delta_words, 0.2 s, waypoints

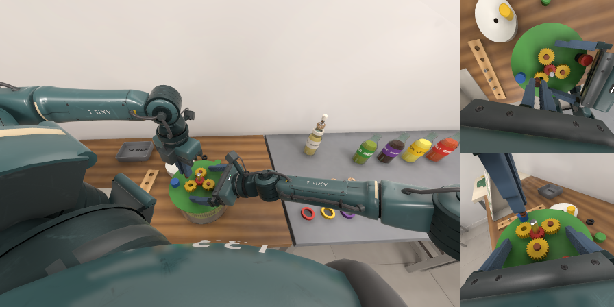R -81 444 308, -84 43 33, 37 0 93, 110. L -128 387 309, 1 100 1, 88 0 -48, 10. Base. Head 34 46. Camera 1412, 0 72 70, 100 0 0

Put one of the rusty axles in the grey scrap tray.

R up 2 away 2 tipright 1 L left 30 down 10 away 30 ccw 1 close 10 B500500500
